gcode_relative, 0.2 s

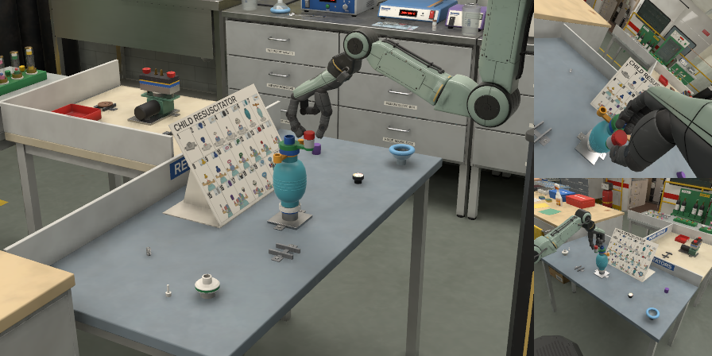R 513 163 266, 0 0 -100, 92 39 0, 31, tips 20 31 149, 31 81 150, 8 81 149, -13 48 79. Base. Camera -903 1617 994, 68 -62 -39, -68 -73 -2

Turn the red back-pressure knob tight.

G91 G1 X0.4 Y-0.4 Z-0.1 A-0.2 B0.0 C13.8 S31.0
